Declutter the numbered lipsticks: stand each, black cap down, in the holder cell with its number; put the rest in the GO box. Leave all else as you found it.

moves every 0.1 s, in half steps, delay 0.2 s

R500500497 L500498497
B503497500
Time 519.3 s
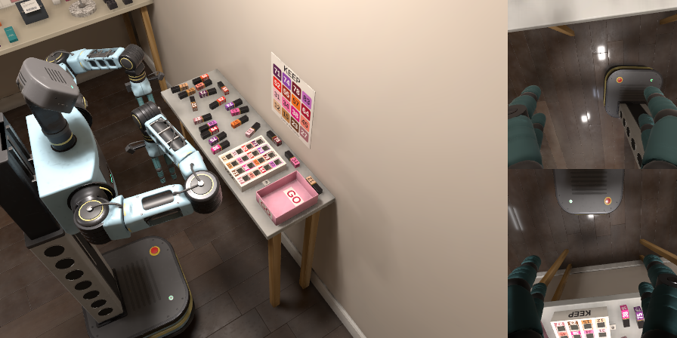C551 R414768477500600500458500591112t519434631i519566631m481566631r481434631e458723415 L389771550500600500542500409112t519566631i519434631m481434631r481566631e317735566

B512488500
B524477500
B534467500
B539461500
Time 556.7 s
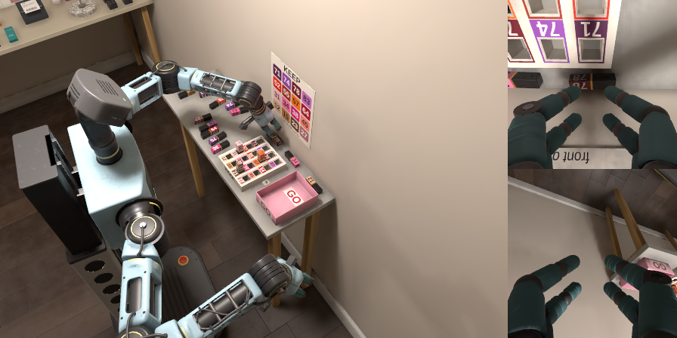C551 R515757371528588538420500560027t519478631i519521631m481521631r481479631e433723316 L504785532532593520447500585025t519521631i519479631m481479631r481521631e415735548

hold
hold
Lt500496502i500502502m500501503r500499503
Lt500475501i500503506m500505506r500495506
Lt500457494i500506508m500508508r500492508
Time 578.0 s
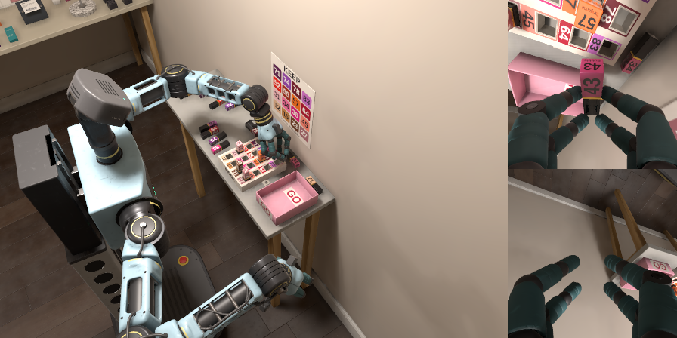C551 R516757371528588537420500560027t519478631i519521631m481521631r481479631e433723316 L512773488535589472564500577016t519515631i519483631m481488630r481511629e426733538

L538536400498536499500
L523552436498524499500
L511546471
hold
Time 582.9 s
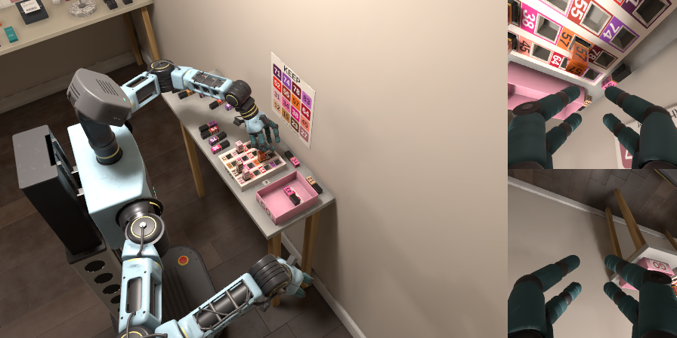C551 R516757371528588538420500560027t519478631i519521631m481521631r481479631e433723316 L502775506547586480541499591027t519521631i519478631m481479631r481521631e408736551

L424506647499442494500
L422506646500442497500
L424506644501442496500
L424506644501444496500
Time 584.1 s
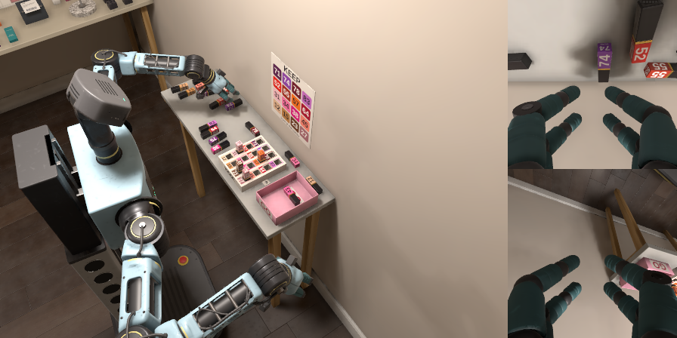C551 R515757371528588538420500560027t519478631i519521631m481521631r481479631e434723316 L466780576551581528450501587027t519521631i519478631m481479631r481521631e361729558

hold
hold
hold
hold
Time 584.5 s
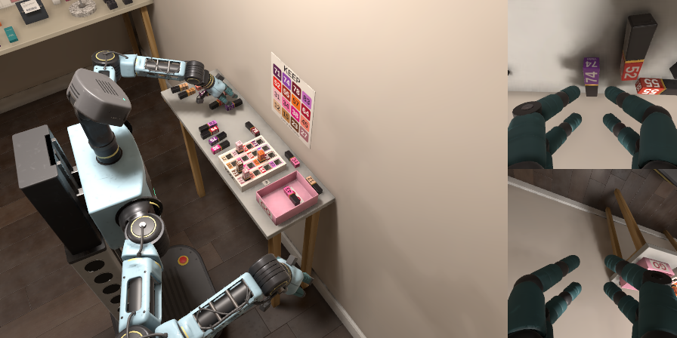C551 R515757371528588537420500560027t519478631i519521631m481521631r481479631e434723316 L463788580549581532445501583027t519521631i519478631m481479631r481521631e361730558

hold
L501498498
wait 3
L498516496
L497534493501498498500
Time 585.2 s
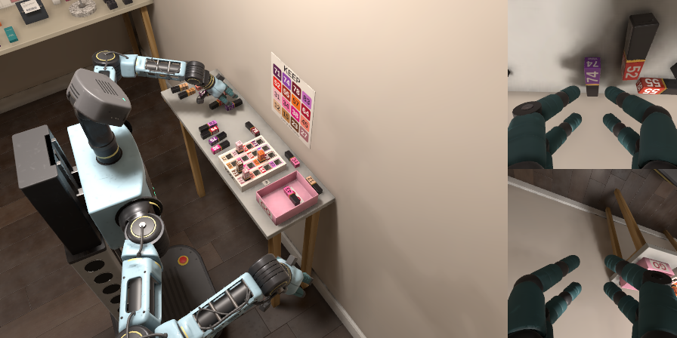C551 R515757371528588537420500560027t519478631i519521631m481521631r481479631e434723316 L464788580549581532445500583027t519521631i519478631m481479631r481521631e362730558

L497548493
L498546496
L497534498
hold
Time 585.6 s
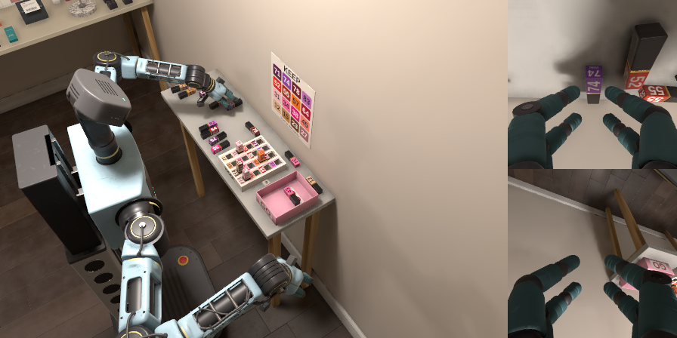C551 R515757371528588537420500560027t519478631i519521631m481521631r481479631e434723316 L464793579549581533444500583027t519521631i519478631m481479631r481521631e362731558

hold
hold
hold
Lt500496500i500506500m500505500r500496500
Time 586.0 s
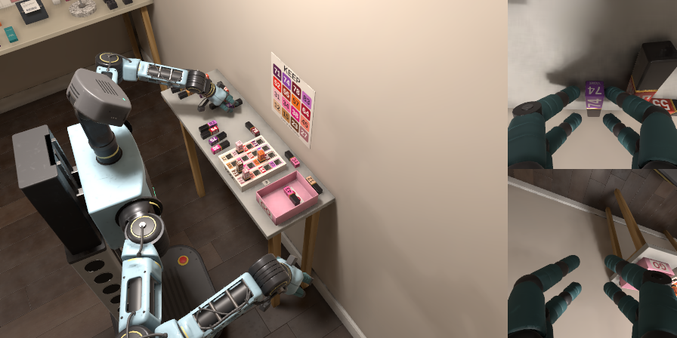C551 R515757371528588537420500560027t519478631i519521631m481521631r481479631e434723316 L464797579549581533444500583027t519521631i519478631m481479631r481521631e363732558

hold
Lt500496500m500505500r500496500
Lt500499500i500502499m500502499r500499500
Li500502499r500499500
Lt500499500m500501500
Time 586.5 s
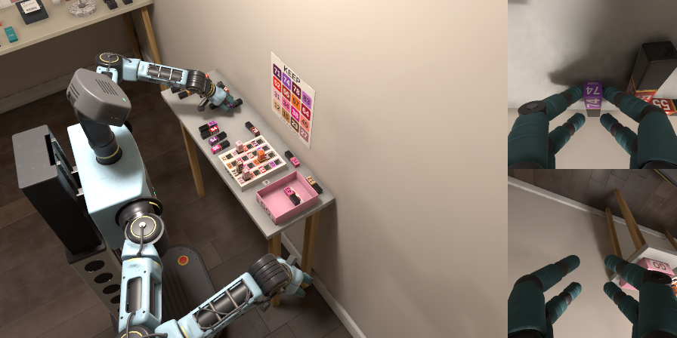C551 R515757371528588537420500560027t519478631i519521631m481521631r481479631e434723316 L464797579549581533444500583018t519518631i519483631m481484631r481517631e363732558

hold
hold
L497468500
L500432500
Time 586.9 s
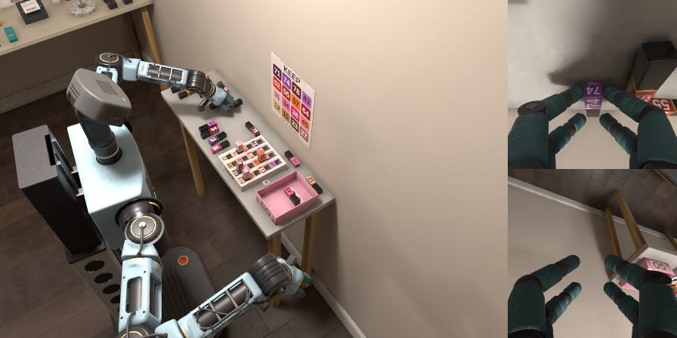C551 R515757371528588537420500560027t519478631i519521631m481521631r481479631e434723316 L464797579549581533444500583018t519518631i519484631m481485631r481517631e363732558

L500388500
L504366491
L522372462499502502500e517482507
L544396426498502503500e551490511
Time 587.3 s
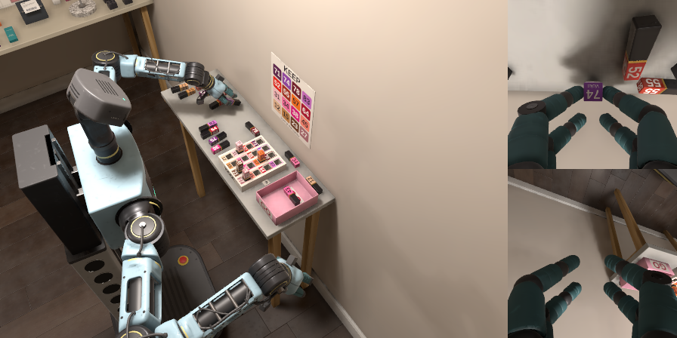C551 R515757371528588537420500560027t519478631i519521631m481521631r481479631e434723316 L464785579549581533444500583018t519518631i519484631m481485631r481517631e361730558

L565436394497502505500e584502512
L576468375497502508500
L581492366497502508500
L582500365497502505500
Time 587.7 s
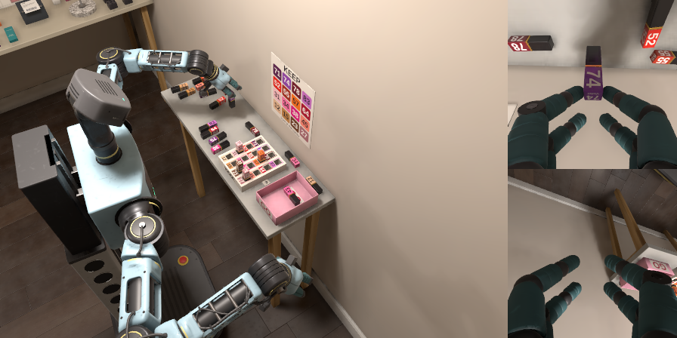C551 R515757371528588537420500560027t519478631i519521631m481521631r481479631e434723316 L471769567548582531445500583018t519518631i519484631m481485631r481517631e367728559

L584504363497502505500
L581506364497502505500
L581506364497504505500
L577506369495502504500
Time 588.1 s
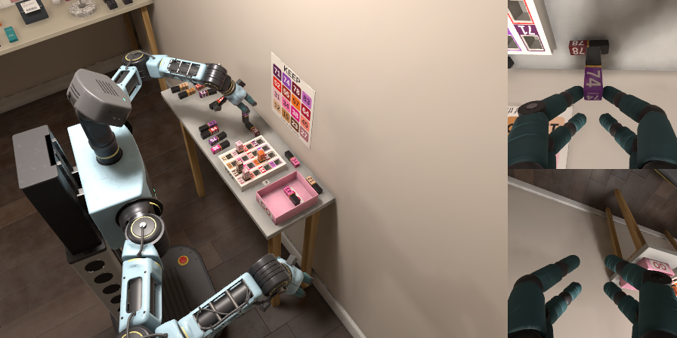C551 R516757371528588537420500560027t519478631i519521631m481521631r481479631e434723316 L484769547545584530445500584018t519518631i519484631m481485631r481517631e389731559

L565504389496502502500
L551502413e578498455
L528502449499502502500
L512500476
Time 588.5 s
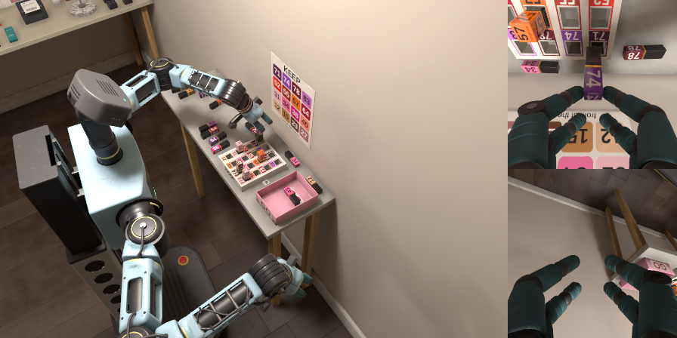C551 R516757371528588537420500560027t519478631i519521631m481521631r481479631e433723316 L498770524542586527446500584018t519518631i519484631m481485631r481517631e411734550

hold
hold
hold
hold
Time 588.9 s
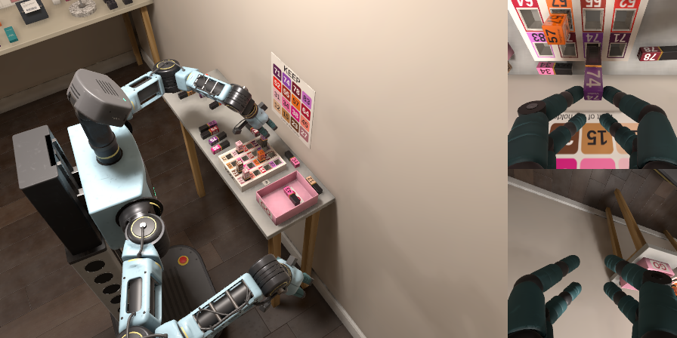C551 R515757371528588538420500560027t519478631i519521631m481521631r481479631e433723316 L502770518542587527447499585018t519518631i519484631m481485631r481517631e417733547

hold
L496498502
L495498504
hold
hold
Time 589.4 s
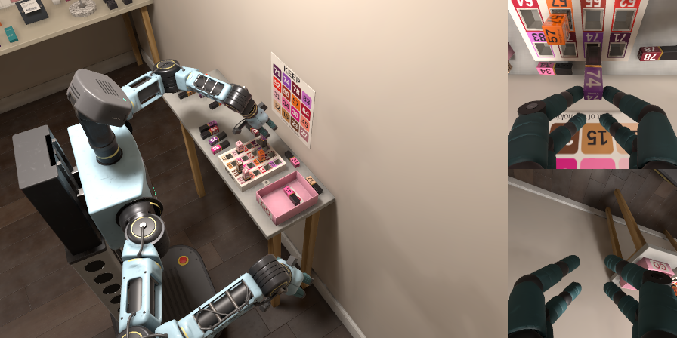C551 R516757371528588538420500560027t519478631i519521631m481521631r481479631e433723316 L502770518542587527447500585018t519518631i519484631m481485631r481517631e416733547

hold
L503502502
L508506506500498500500
L511508508500496500500
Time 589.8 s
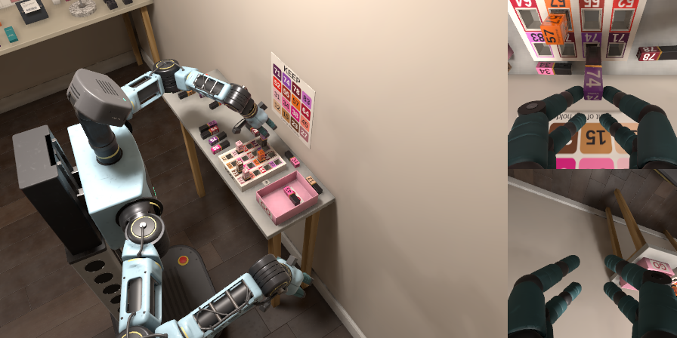C551 R516757371528588538420500560027t519478631i519521631m481521631r481479631e433723316 L501770518542587527447500585018t519518631i519484631m481485631r481517631e416733547

L510510507
L505518503
L500530500
L492536497
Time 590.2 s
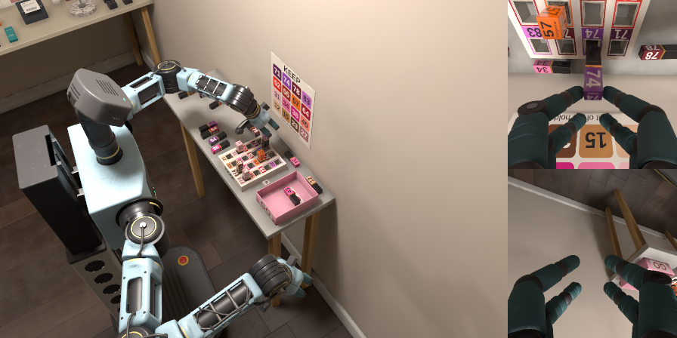C551 R516757371528588538420500560027t519478631i519521631m481521631r481479631e433723316 L503772519541587527446499584018t519518631i519484631m481485631r481517631e417734546

L487538494
L489538495
L492536497
L496526499
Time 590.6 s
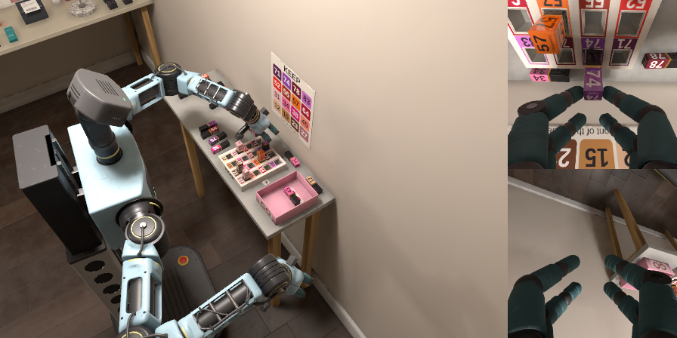C551 R516757371528588538420500560027t519478631i519521631m481521631r481479631e433723316 L503777518541587527446499584018t519518631i519484631m481485631r481517631e417736546

hold
hold
hold
hold
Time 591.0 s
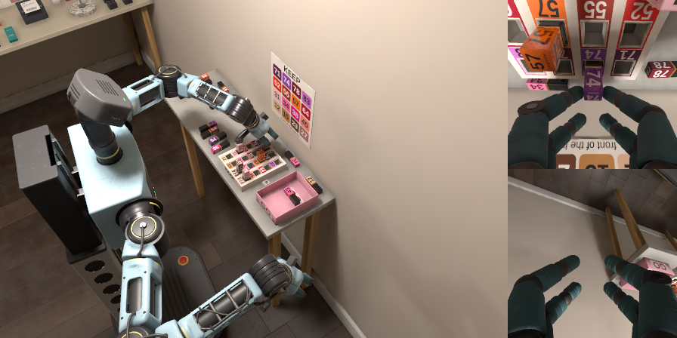C551 R516757371528588538420500560027t519478631i519521631m481521631r481479631e433723316 L502782518541587528446499584018t519518631i519484631m481485631r481517631e416738546

Li500501500
Lt500501500i500499500m500499500r500501500
Lt500504500i500496500m500496500r500504500
hold
Lt500502500m500495500
L497494500i500498500
L495470504
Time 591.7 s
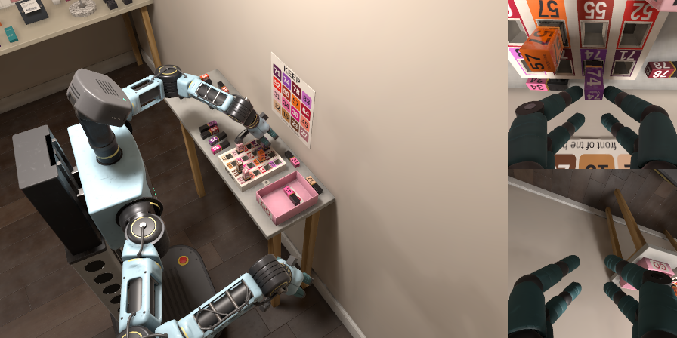C551 R516757371528588538420500560027t519478631i519521631m481521631r481479631e433723316 L502782518541587527446499584024t519521631i519481631m481482631r481519631e416738546

L491446513
L470440547500496500500
L448452585499494502500
L429470616499492502500
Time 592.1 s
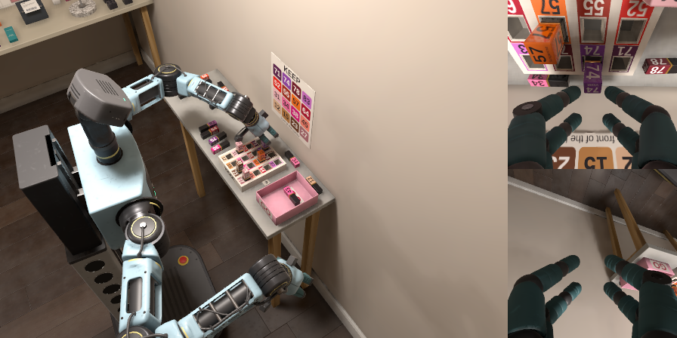C551 R516757371528588538420500560027t519478631i519521631m481521631r481479631e433723316 L502778519541587527446499584026t519521631i519479631m481479631r481520631e416737546

L422486629497492500500e394486550
L420496632499492502500e393484542
L421500630499492502500e391484534
L419500629498492503500
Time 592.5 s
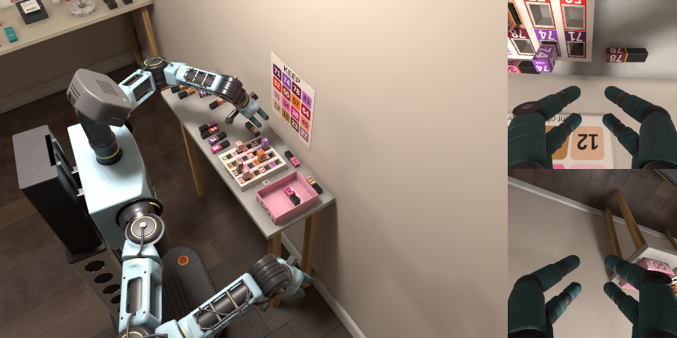C551 R515757371528588538420500560027t519478631i519521631m481521631r481479631e433723316 L492772535540587528443500582026t519521631i519479631m481479631r481520631e402734554

L419500629498490503500
L418500631499490502500
L421500630499492502500
L421506630499492502500
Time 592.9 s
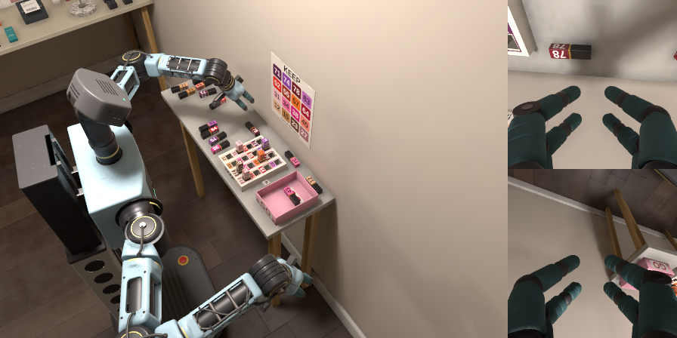C551 R515757371528588538420500560027t519478631i519521631m481521631r481479631e433723316 L479772557538588529439501579026t519521631i519479631m481479631r481520631e384731559

L423514627499492502500
L431542613500492503500
L443568592500494503500
L462582558
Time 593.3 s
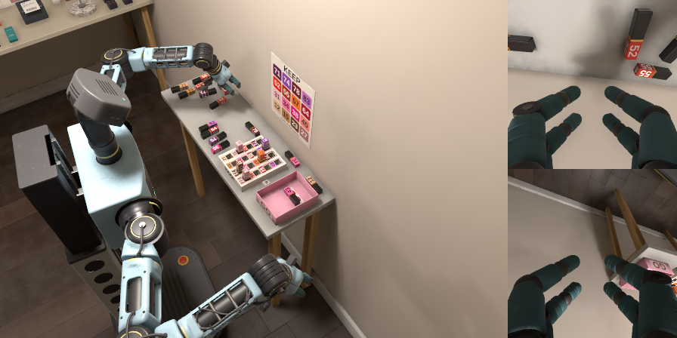C551 R515757371528588538420500560027t519478631i519521631m481521631r481479631e433723316 L465773580536589529435501576026t519521631i519479631m481479631r481520631e369729559

L481576528500498500500
L493550507
hold
L500506497
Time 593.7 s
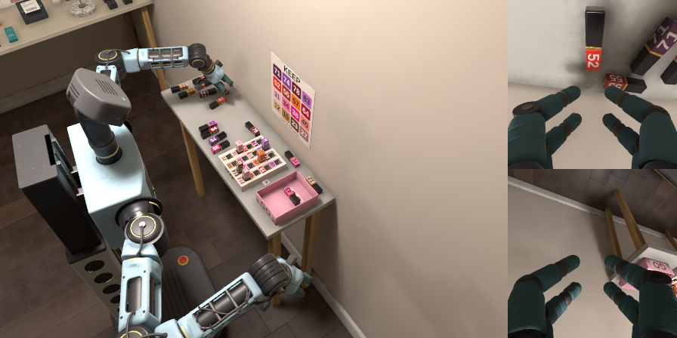C551 R515757371528588537420500560027t519478631i519521631m481521631r481479631e433723316 L458785592534589530433500575026t519521631i519479631m481479631r481521631e365730559

hold
hold
hold
hold
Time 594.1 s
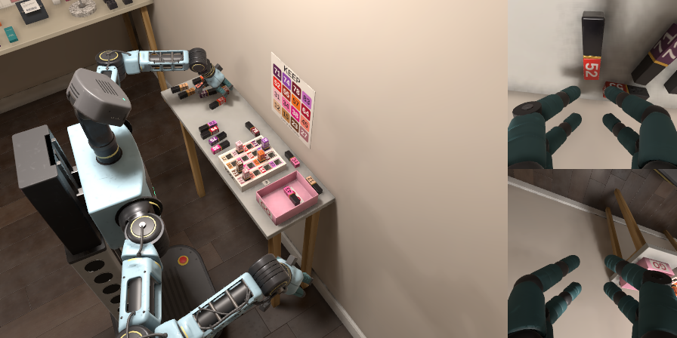C551 R515757371528588537420500560027t519478631i519521631m481521631r481479631e433723316 L458789592534589530433500574026t519521631i519479631m481479631r481521631e365731559

hold
L500498497
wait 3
L497516500
L499534502
L499550502
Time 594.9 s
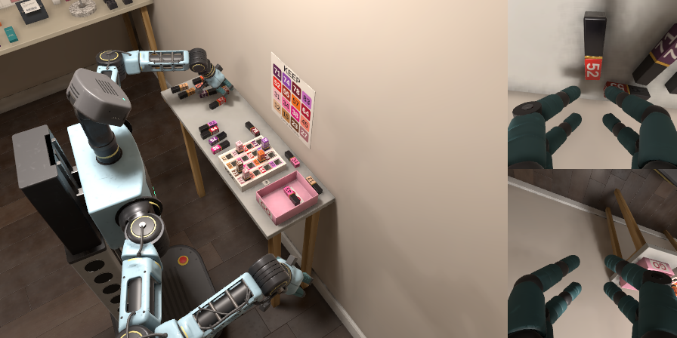C551 R515757371528588537420500560027t519478631i519521631m481521631r481479631e433723316 L458789592534589530433500574026t519521631i519479631m481479631r481521631e365731559

L500550500502500501500
L498534499
hold
hold
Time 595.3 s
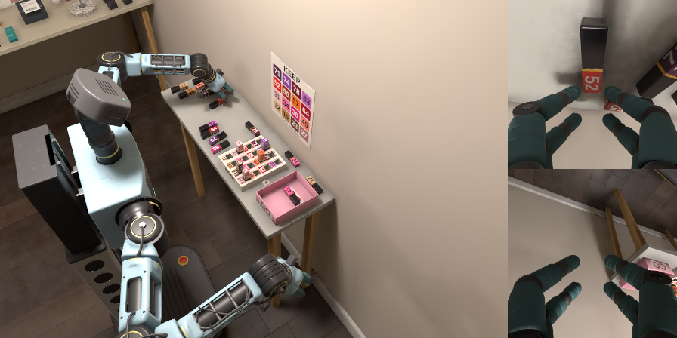C551 R515757371528588537420500560027t519478631i519521631m481521631r481479631e433723316 L458795592534589530433500574026t519521631i519479631m481479631r481521631e366732559

hold
hold
Lt500495500i500505500m500505500r500496500
hold
Lt500495500i500505500r500496500
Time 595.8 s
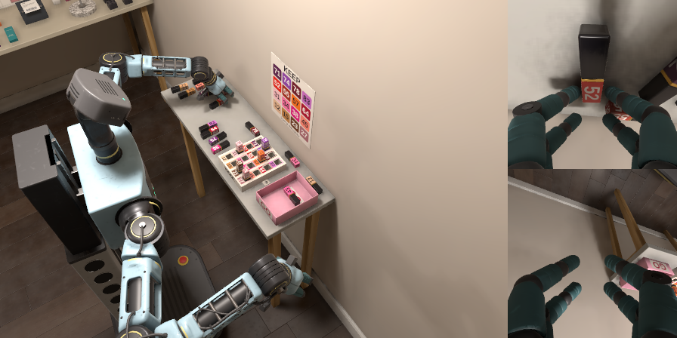C551 R515757371528588537420500560027t519478631i519521631m481521631r481479631e433723316 L458797592533589531433499574026t519521631i519479631m481479631r481520631e366733559

Lt500499500i500502500r500499500
hold
Lt500499499
Lt500498499i500502499m500501500r500499500
hold
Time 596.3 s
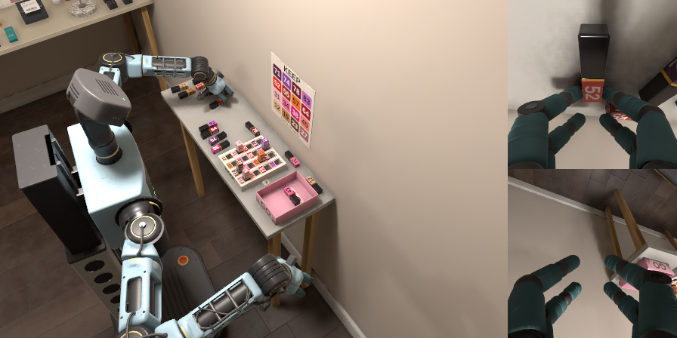C551 R515757371528588537420500560027t519478631i519521631m481521631r481479631e433723316 L458797592533589531433499574018t519517631i519483631m481484631r481517631e366733559

hold
L498466499
L498428499
L500382497
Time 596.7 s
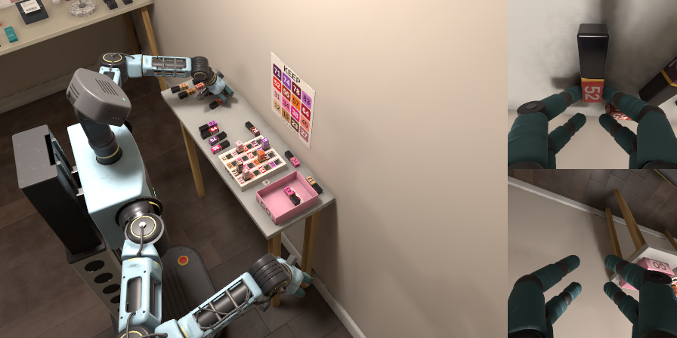C551 R515757371528588537420500560027t519478631i519521631m481521631r481479631e433723316 L458797592533589531433499574018t519517631i519483631m481485631r481516631e366733559

L505360486
L517366451500504500500
L534390409501506498500e521484505
L548430375502510497500e537490506
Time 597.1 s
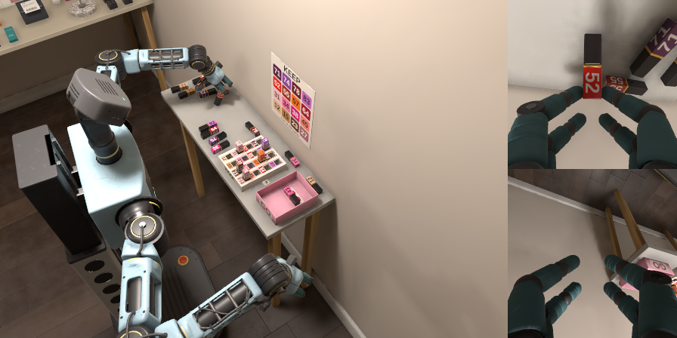C551 R515757371528588537420500560027t519478631i519521631m481521631r481479631e433723316 L458782592534589531433500574018t519517631i519483631m481485631r481516631e365730559

L558458355503510495500
L561480347503512495500
L562488341502512497500
L560490342501512496500
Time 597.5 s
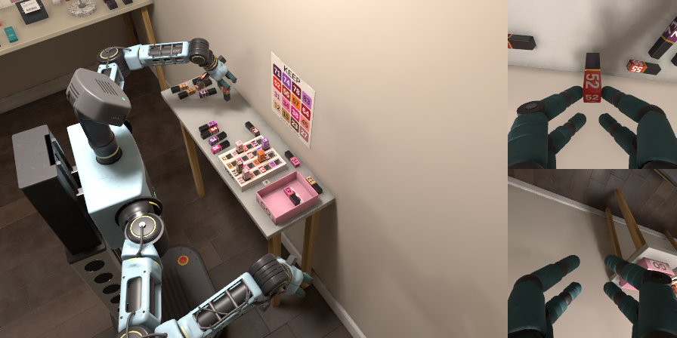C551 R515757371528588537420500560027t519478631i519521631m481521631r481479631e434723316 L465767574536588531436500577018t519517631i519483631m481485631r481516631e369728559

L560490342501512496500
L560490344502510494500e609508484
L558490348502510494500e616502474
L549490371501510496500
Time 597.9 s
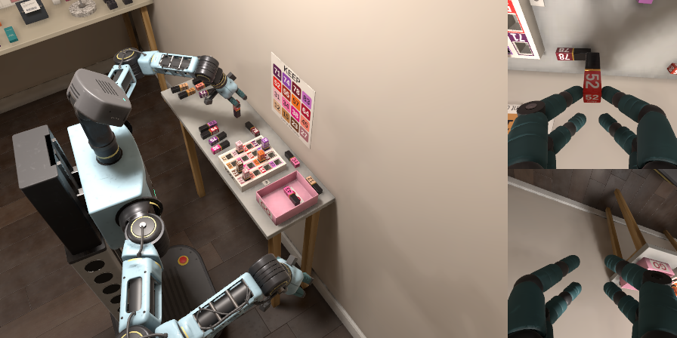C551 R516757371528588537420500560027t519478631i519521631m481521631r481479631e434723316 L476765547541587530441500581018t519517631i519483631m481485631r481516631e384730559

L537494399502508497500
L521496439501506498500
hold
hold
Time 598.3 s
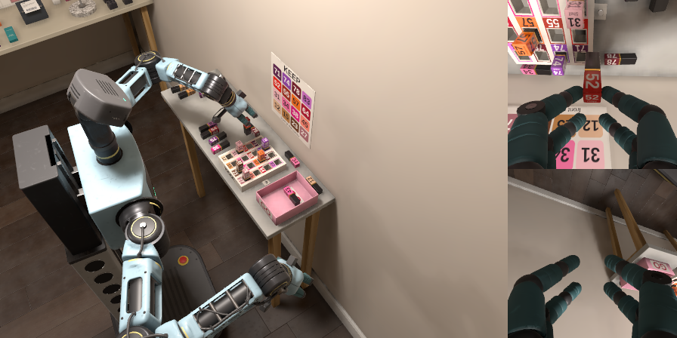C551 R516757371528588537420500560027t519478631i519521631m481521631r481479631e433723316 L486763524544585529446500584018t519517631i519483631m481485631r481516631e402731555

hold
L497500500498500499500
hold
hold
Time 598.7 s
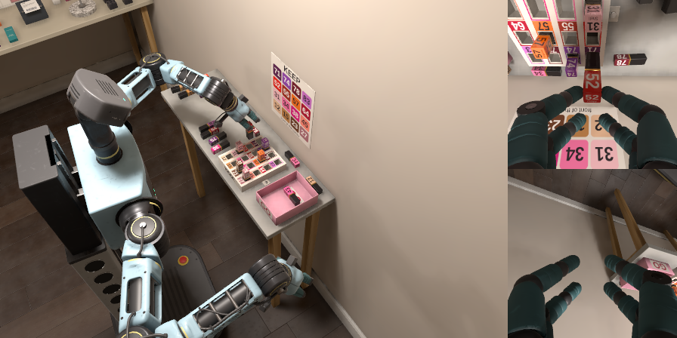C551 R515757371528588538420500560027t519478631i519521631m481521631r481479631e433723316 L487763520545585528447500585018t519517631i519483631m481485631r481516631e405731553

L493516500
L491532499500498500500
L490544498
L494544498
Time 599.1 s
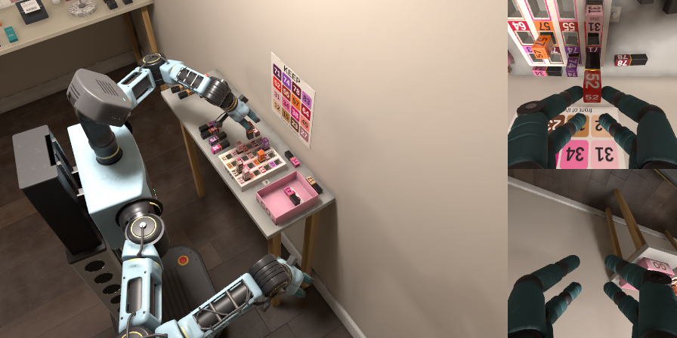C551 R516757371528588538420500560027t519478631i519521631m481521631r481479631e433723316 L487764520545585528447500585018t519517631i519483631m481485631r481516631e405731554

L496544499
L497542500
L499540502
L500540503
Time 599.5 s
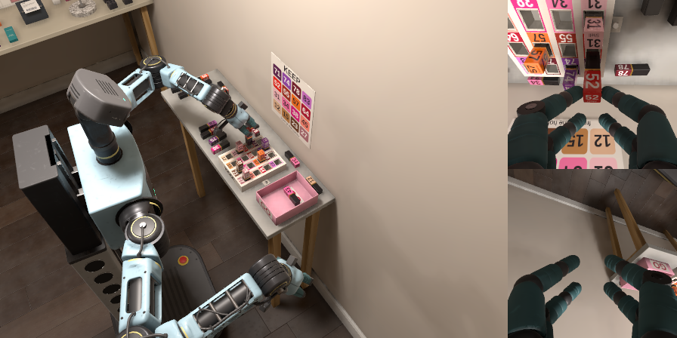C551 R516757371528588538420500560027t519478631i519521631m481521631r481479631e433723316 L486771520545585528446500584018t519517631i519483631m481485631r481516631e404734554

L500540503
L499536502
L497524500
L497512500
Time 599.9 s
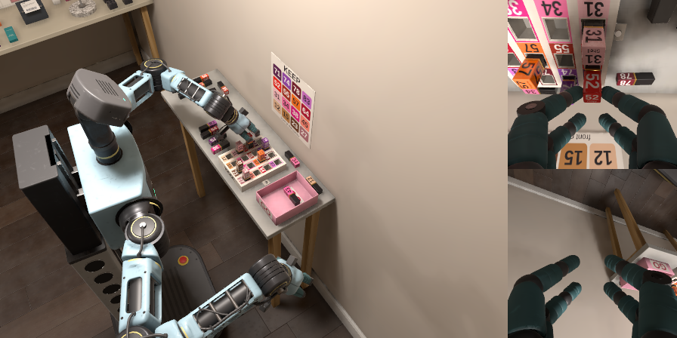C551 R516757371528588538420500560027t519478631i519521631m481521631r481479631e433723316 L486779520545585529446500584018t519517631i519483631m481485631r481516631e403737553

hold
hold
hold
Lt500499500i500501500
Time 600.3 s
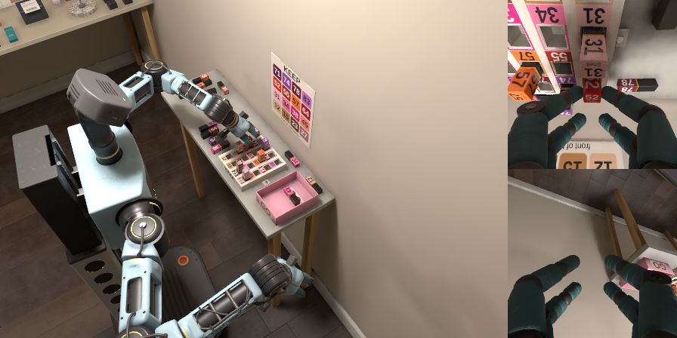C551 R516757371528588538420500560027t519478631i519521631m481521631r481479631e433723316 L486782520545585528446500584018t519517631i519483631m481485631r481516631e403738553

Lt500499500i500499500
Lt500502500i500498500m500498500r500502500
Lt500504500i500496500m500496500r500504500
Li500497500
Li500498500m500496500r500503500
Lr500502500
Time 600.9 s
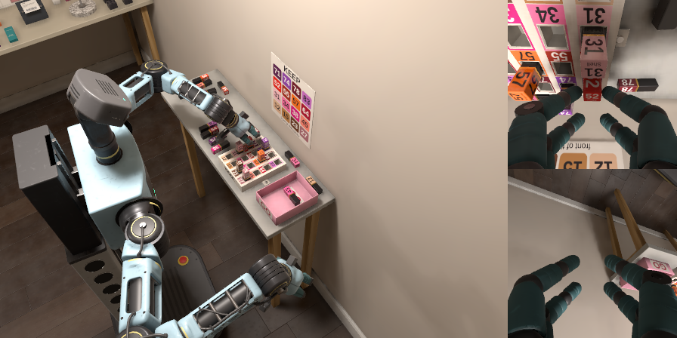C551 R516757371528588538420500560027t519478631i519521631m481521631r481479631e433723316 L486782520545585528446500584023t519519631i519480631m481483631r481518631e403738553

Lm500498500
L497482500
L498452503
L490428525500488500500
L478420560498470499500
